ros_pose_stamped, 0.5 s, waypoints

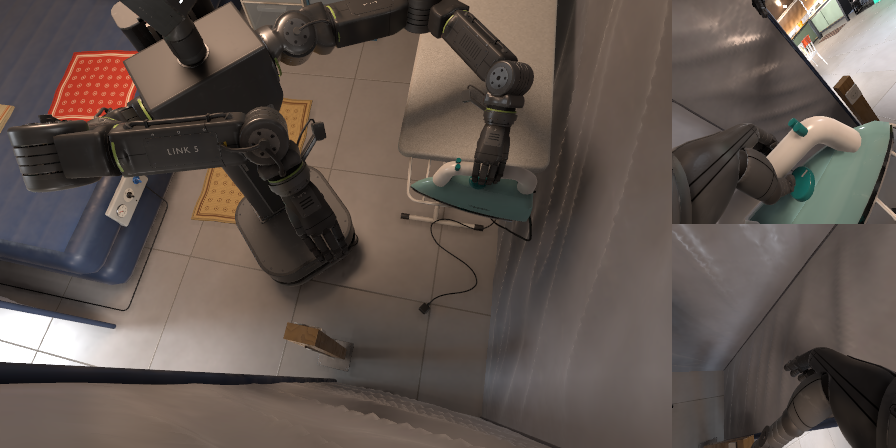R 512 34 1162, 0 0 -100, 100 0 0, 81, tips 13 -10 103, 18 89 104, 3 90 105, -11 90 102, -24 88 86. L 516 404 972, 17 -9 -98, -61 77 -18, 15, tips 11 -31 102, 17 -60 104, 4 -58 104, -10 -60 102, -24 -65 92. Camera 772 -13 1788, -38 9 -92, 53 84 -13
right_pose: {position: {x: 0.5116, y: 0.0336, z: 1.1617}, orientation: {x: -0.707, y: -0.707, z: 0.001, w: 0.000}}
right_gripper: {position: 0.0806}
right_thumb: {thumb_x: 0.0125, thumb_y: -0.0103, thumb_z: 0.1033}
right_index: {index_x: 0.0178, index_y: 0.0890, index_z: 0.1043}
right_middle: {middle_x: 0.0033, middle_y: 0.0896, middle_z: 0.1053}
right_ring: {ring_x: -0.0106, ring_y: 0.0899, ring_z: 0.1022}
right_little: {little_x: -0.0237, little_y: 0.0878, little_z: 0.0858}
left_pose: {position: {x: 0.5164, y: 0.4043, z: 0.9725}, orientation: {x: -0.329, y: 0.939, z: -0.072, w: 0.063}}
left_gripper: {position: 0.0151}
left_thumb: {thumb_x: 0.0107, thumb_y: -0.0314, thumb_z: 0.1023}
left_index: {index_x: 0.0168, index_y: -0.0603, index_z: 0.1041}
left_middle: {middle_x: 0.0036, middle_y: -0.0578, middle_z: 0.1039}
left_ring: {ring_x: -0.0104, ring_y: -0.0603, ring_z: 0.1017}
left_little: {little_x: -0.0237, little_y: -0.0651, little_z: 0.0915}

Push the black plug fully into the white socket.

right_pose: {position: {x: 0.5117, y: 0.0338, z: 1.1617}, orientation: {x: -0.707, y: -0.707, z: 0.001, w: 0.000}}
left_pose: {position: {x: 0.5163, y: 0.4042, z: 0.9725}, orientation: {x: -0.329, y: 0.939, z: -0.072, w: 0.065}}
left_gripper: {position: 0.0595}
left_thumb: {thumb_x: 0.0126, thumb_y: -0.0041, thumb_z: 0.1047}
left_index: {index_x: 0.0178, index_y: -0.0772, index_z: 0.1055}
left_middle: {middle_x: 0.0035, middle_y: -0.0745, middle_z: 0.1057}
left_ring: {ring_x: -0.0105, ring_y: -0.0756, ring_z: 0.1019}
left_little: {little_x: -0.0230, little_y: -0.0766, little_z: 0.0913}
